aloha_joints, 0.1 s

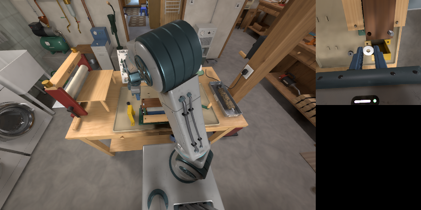R joints -51 20 -24 111 11 51 -69, 447 239 223, 1 1 -100, -100 -1 -1, 23. Torso joints 600. Base. Camera -4 145 741, 59 -4 -81, -7 -100 0
[-0.893, 0.348, -0.415, 1.931, 0.189, 0.886, -1.197, 0.21, 0.600, 0.000, 0.000, 0.000]

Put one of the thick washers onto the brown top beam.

[-0.926, 0.228, -0.429, 2.040, 0.129, 0.893, -1.152, 0.00, 0.599, 0.000, 0.000, 0.000]
